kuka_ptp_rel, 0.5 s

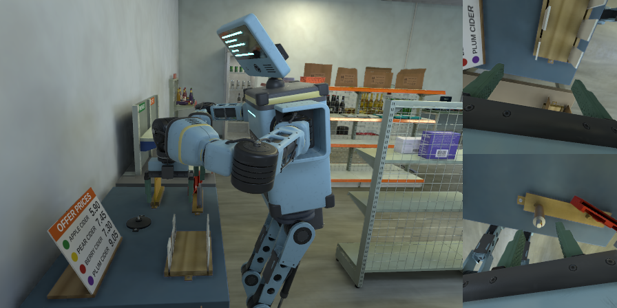R joints 94 39 -98 129 -102 84 -115, 315 -135 165, 1 0 -100, 44 -90 0, 50. L joints 92 62 -77 116 89 -97 -38, 401 306 251, -1 0 -100, -100 2 1, 110. Torso joints 505. Base. Camera 313 1137 619, -11 -96 -26, -99 10 4

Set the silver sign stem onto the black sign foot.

R: PTP_REL {A1 -4.56, A2 -0.73, A3 -3.24, A4 -1.98, A5 -6.59, A6 -2.59, A7 -0.02}
R: GRIP(42.0)
